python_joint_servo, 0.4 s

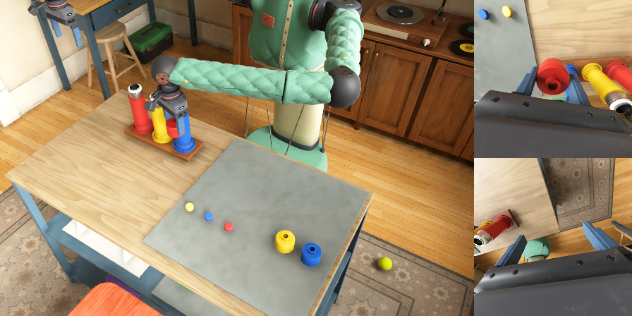R joints 114 61 -102 90 -78 100 -151, 781 -497 328, 0 0 -100, 0 -100 0, 110. L joints 95 29 -88 89 95 -95 48, 825 55 216, 0 0 -100, -21 -98 0, 56. Torso joints 561. Base. Camera 1509 827 1080, -56 -43 -71, -60 80 -1
right.servo_j([1.996, 1.063, -1.780, 1.569, -1.366, 1.741, -2.640])
right.gripper.move(0.110)
left.servo_j([1.661, 0.507, -1.532, 1.561, 1.659, -1.659, 0.844])
left.gripper.move(0.056)
torso.move(0.561)
base.move(0.000, 0.000, 0.000)

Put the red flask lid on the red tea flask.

right.servo_j([1.995, 1.064, -1.781, 1.572, -1.367, 1.739, -2.638])
left.servo_j([1.705, 0.376, -1.520, 1.536, 1.700, -1.673, 1.230])
left.gripper.move(0.043)
torso.move(0.563)
